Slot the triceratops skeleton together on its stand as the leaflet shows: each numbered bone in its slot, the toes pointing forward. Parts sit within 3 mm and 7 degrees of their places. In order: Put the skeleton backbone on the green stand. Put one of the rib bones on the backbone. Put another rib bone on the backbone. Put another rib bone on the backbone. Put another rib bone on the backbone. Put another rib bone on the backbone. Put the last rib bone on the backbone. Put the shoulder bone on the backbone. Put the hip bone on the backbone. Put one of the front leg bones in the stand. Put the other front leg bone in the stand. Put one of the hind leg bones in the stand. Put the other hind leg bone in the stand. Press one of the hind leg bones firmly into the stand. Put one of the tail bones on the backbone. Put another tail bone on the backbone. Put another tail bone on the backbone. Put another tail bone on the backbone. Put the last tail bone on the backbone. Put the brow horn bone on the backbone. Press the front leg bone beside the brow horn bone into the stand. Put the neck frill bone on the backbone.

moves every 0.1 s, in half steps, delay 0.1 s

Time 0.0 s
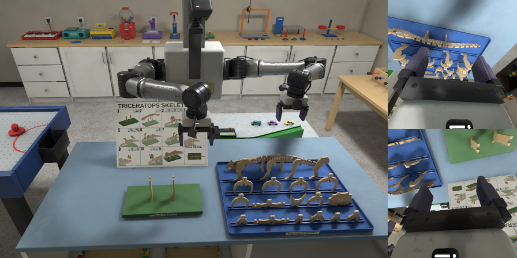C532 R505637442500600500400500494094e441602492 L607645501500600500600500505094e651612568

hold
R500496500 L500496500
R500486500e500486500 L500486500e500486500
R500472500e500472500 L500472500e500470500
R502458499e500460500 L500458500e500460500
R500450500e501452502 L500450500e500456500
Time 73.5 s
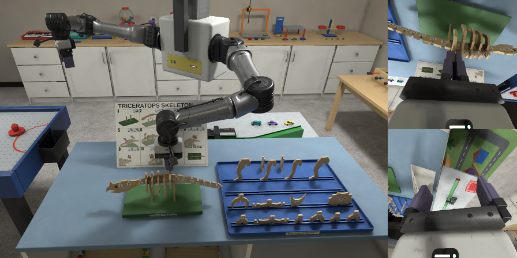C532 R357602548500600500447500585094e355575628 L481659435500600500400500494005e558596457

L500500500
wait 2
L500502500
L500508500
L500512500
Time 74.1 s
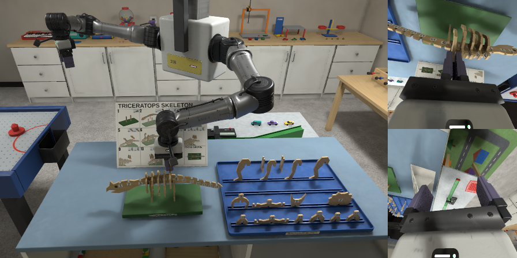C532 R357602548500600500447500585094e355575628 L481659435500600500400500494005e558596457

L500512500
L502510499
L502512499
L500512500
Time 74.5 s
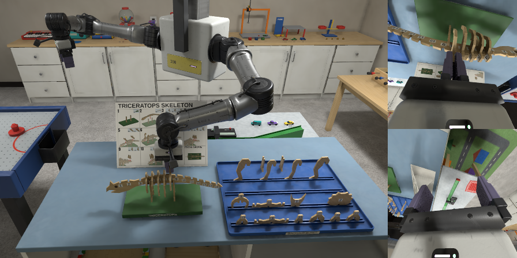C532 R357602548500600500447500585094e355575628 L481662435500600500400500494005e557598457

L499512503
L500510500
L500510500
L500510500
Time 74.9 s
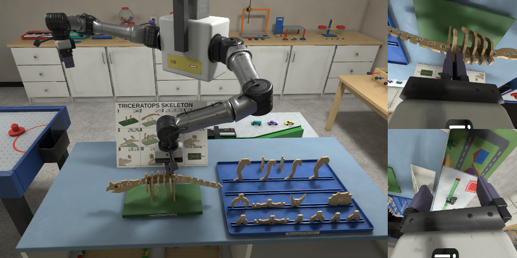C532 R357602548500600500447500585094e355575628 L481664435500600500400500494005e557599457

L500512500
L500510500
L500508500
hold
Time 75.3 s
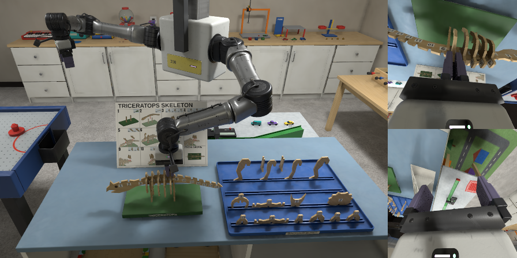C532 R357602548500600500447500585094e355575628 L481666435500600500400500494005e557600457

hold
L500502500500500500510
L500502500500500500508
hold
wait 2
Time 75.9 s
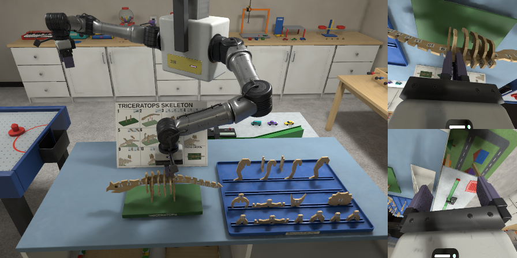C532 R357602548500600500447500585094e355575628 L481667435500600500400500494011e557600457

hold
hold
hold
L500482500
L502464499
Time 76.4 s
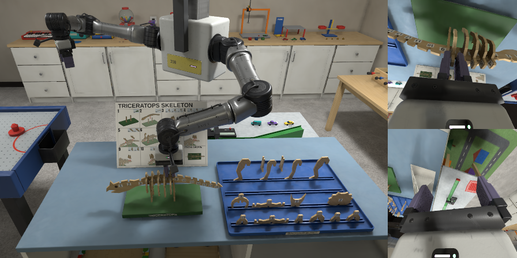C532 R357602548500600500447500585094e355575628 L481667435500600500400500494013e557600457

L516446495500490500500
L535446495502478499511e537468503
L559468492500460500500
L576500490500448500500
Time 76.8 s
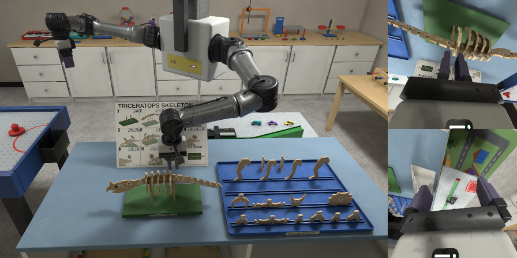C532 R357602548500600500447500585094e355575628 L485656434500600500401500484013e561596457

L585520489502442499500
L587522488500442500500
L586520487500442500500
L589520487500440500500
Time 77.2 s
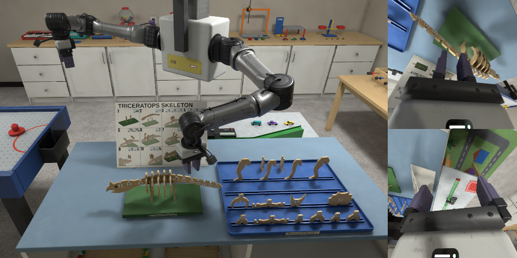C532 R357602548500600500447500585094e355575628 L503659432500600500416500446024e575595461

L587520488500440500500
L587520488500442500500
L587520488500442500500e556492529
L587520488500440500500
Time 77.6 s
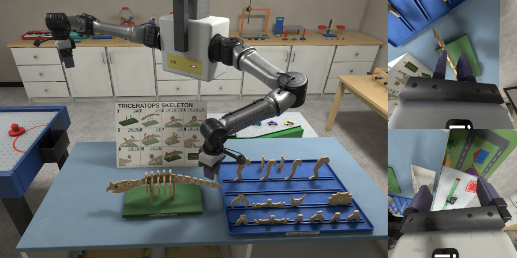C532 R357602548500600500447500585094e355575628 L521664429500600500446500416024e588596466

L586520487500440500500
L586522487500442500500
L578526489499448498500
L567532491499456498500
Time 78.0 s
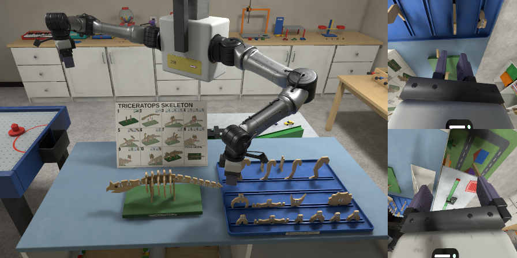C532 R357602548500600500447500585094e355575628 L539668426500600500486500401024e599595473

L543540494500472500500
L521546496500486500500
L506540499500494500500
L500528500
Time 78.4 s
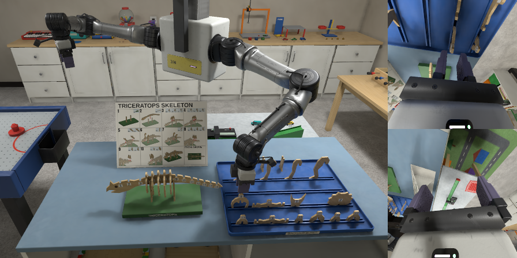C532 R357602548500600500447500585094e355575628 L547677425500600500504500400024e602596475

hold
L500504500
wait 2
L500510500
L500520500
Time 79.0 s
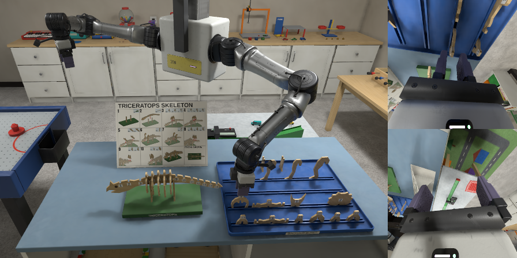C532 R357602548500600500447500585094e355575628 L547679425500600500505500400024e601598475

L500528500
L501528502
L500522500
L500514500
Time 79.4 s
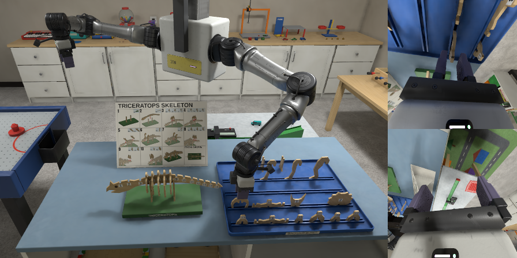C532 R357602548500600500447500585094e355575628 L547684425500600500505500400024e600600474

L500508500
hold
hold
L500498500500500500476
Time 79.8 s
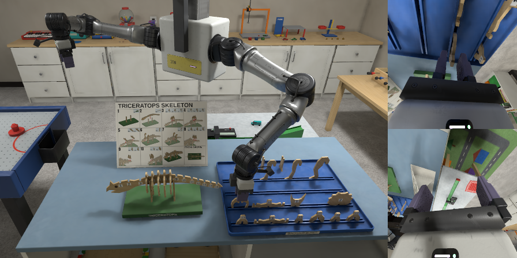C532 R357602548500600500447500585094e355575628 L547686425500600500505500400024e599600474

hold
hold
hold
hold
hold
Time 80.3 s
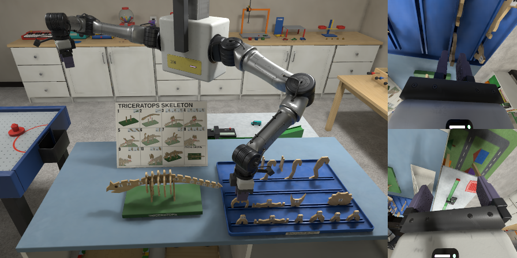C532 R357602548500600500447500585094e355575628 L547686425500600500505500400016e599600474

hold
hold
hold
hold
L500484500
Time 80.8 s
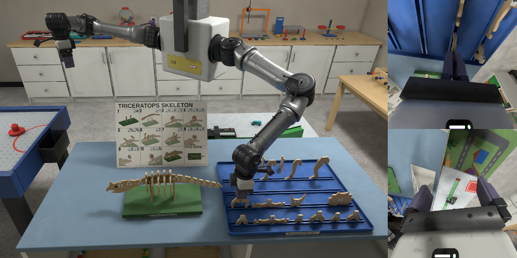C532 R357602548500600500447500585094e355575628 L547686425500600500505500400005e599600474

L497466499500502500500
L490446495500508500500
L476436489500518500500e496478493
L452438480500534500500
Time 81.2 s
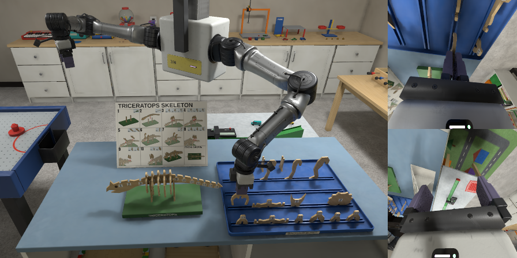C532 R357602548500600500447500585094e355575628 L545678425500600500501500400005e601598475

L435448472500548500500
L424456469502556499500
L424460472500556500500
L425460478500556500500
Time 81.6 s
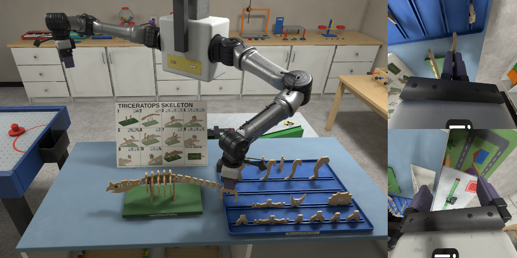C532 R357602548500600500447500585094e355575628 L532667419500600500467501406005e594596469

L426462487500556500500
L423460498500556500500
L423460508500556500500e453484477
L424460522500558500500
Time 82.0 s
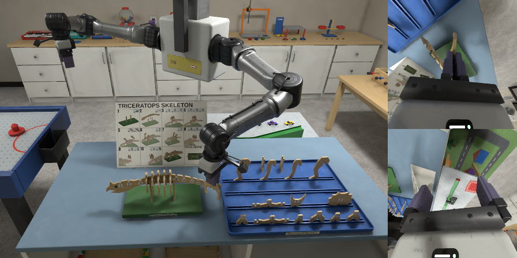C532 R357602548500600500447500585094e355575628 L516659417500600500432500426005e583595464

L424462533500558500500
L422462544501556502500
L423462550501554502500
L427470550500552500500
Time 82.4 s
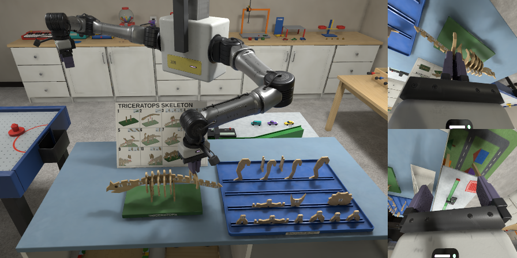C532 R357602548500600500447500585094e355575628 L500651425500600500409500460005e574593460

L435484547500546500500
L448510537500538500500
L461534529500528500500e471512495
L480550517500516500500e479514497
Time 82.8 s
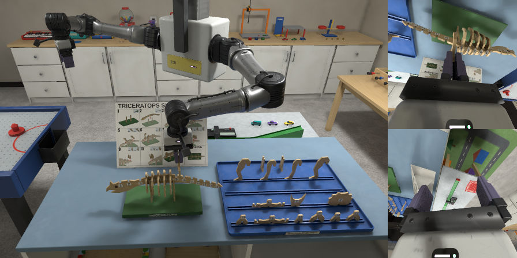C532 R357602548500600500447500585094e355575628 L488650434500600500401500490005e566592458

L493550507
L498538501
L500522500
L499512498
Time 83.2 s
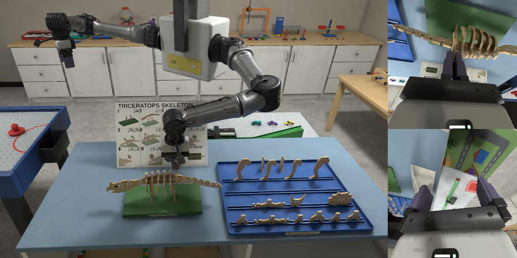C532 R357602548500600500447500585094e355575628 L486658435500600500400500494005e563595457

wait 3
L500500500
hold
hold
L500502500
L500508500
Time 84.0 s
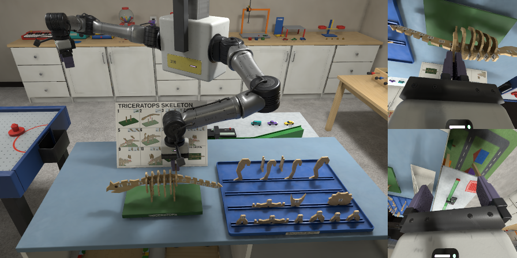C532 R357602548500600500447500585094e355575628 L486660435500600499400500494005e563596457

L500512500
L501512502
L500510500
L500512500
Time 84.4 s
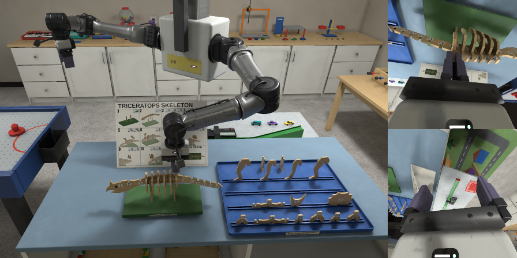C532 R357602548500600500447500585094e355575628 L486662435500600499400500494005e563597458

L500512500
L500512500
L500510500500502500500
L500510500
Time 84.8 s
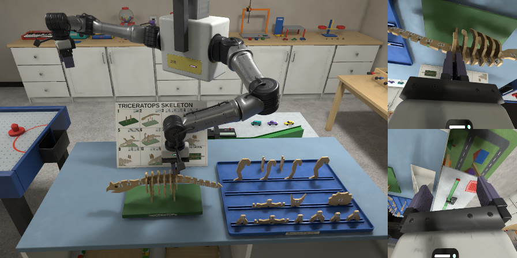C532 R357602548500600500447500585094e355575628 L486664435500600500400500494005e563598458

L500510500
L500512500
L500510500
L500508500
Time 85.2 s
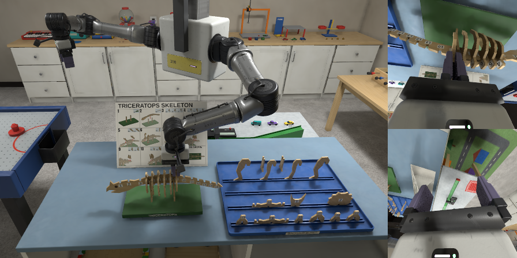C532 R357602548500600500447500585094e355575628 L486667435500600500400500495005e562599458

hold
hold
L500502500500500500510
L500502500500500500508
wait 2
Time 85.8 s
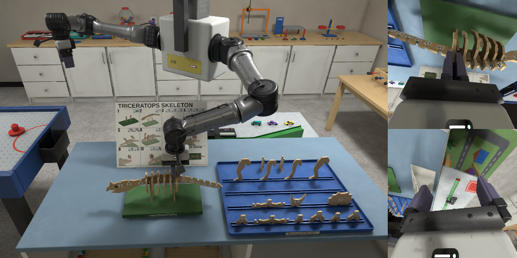C532 R357602548500600500447500585094e355575628 L486667435500600500400500495006e562600458

hold
hold
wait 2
L500482500
L502464499500498500500
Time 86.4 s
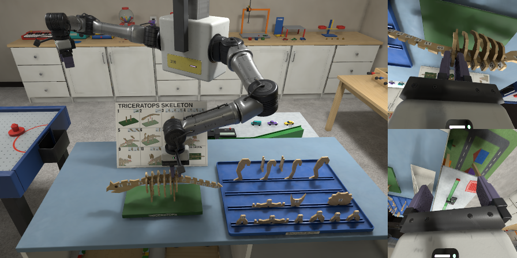C532 R357602548500600500447500585094e355575628 L486667435500600500400500495013e562600458

L517448494500490500500
L539448487500480500511
L569472478500466500500e557478512
L591506472500454500500
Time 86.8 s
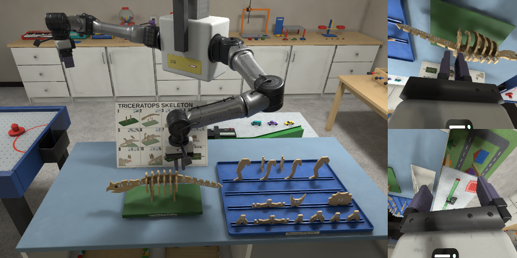C532 R357602548500600500447500585094e355575628 L492657433500600499401500485013e566596458

L601526470502448499500
L601528470502448499500
L599528469500448500500
L600528468500448500500
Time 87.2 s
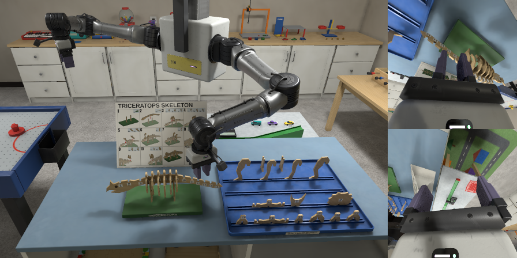C532 R357602548500600500447500585094e355575628 L512662427500600500413500451024e581596463

L600528468500448500500
L600528468500448500500e546496525
L600528468500448500500
L600526468499448498500
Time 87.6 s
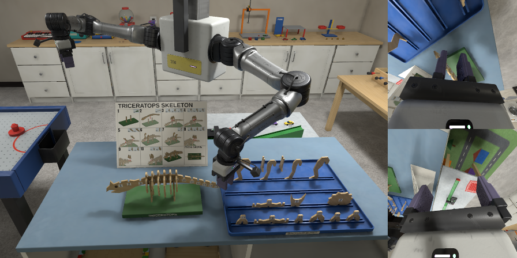C532 R357602548500600500447500585094e355575628 L533668420500600501437500422024e592596468

L599528469499448498500
L599526469500448500500
L600526468498448501500
L600528468499450498500
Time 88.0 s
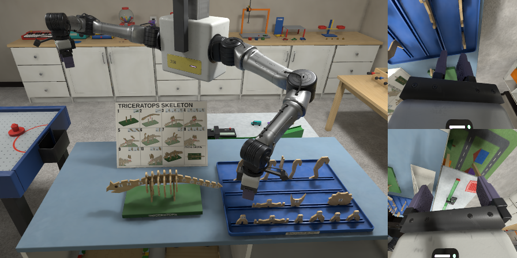C532 R357602548500600500447500585094e355575628 L553673414500600501471501404024e599596473

L589532473499454498500
L575536477500460500500
L550544485500474500500
L525548491500488500500
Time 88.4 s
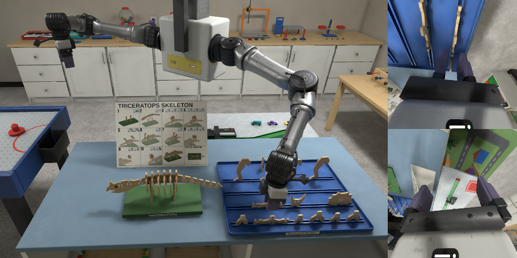C532 R357602548500600500447500585094e355575628 L571680408500600501502501400024e602598475

L506540499e485508491
L500526500e489504493
L501512497
hold
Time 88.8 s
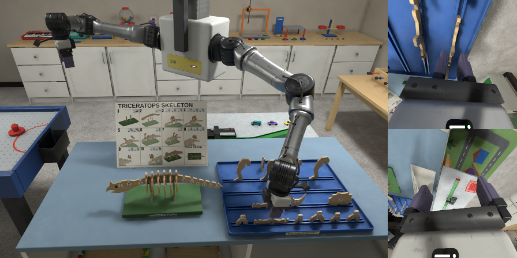C532 R357602548500600500447500585094e355574628 L573687408500600501504501400024e599601474

L498500501
hold
L500502500
L500516500
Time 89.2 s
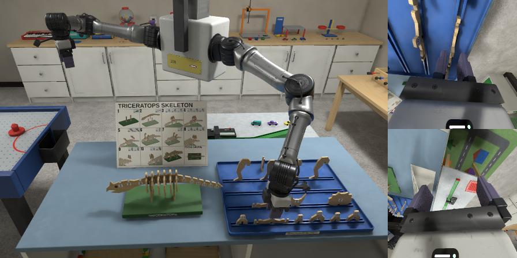C532 R357602548500600500447500585094e355574628 L573688408500600500504500400024e599601474

L500532500
L498534501
L500526500
hold
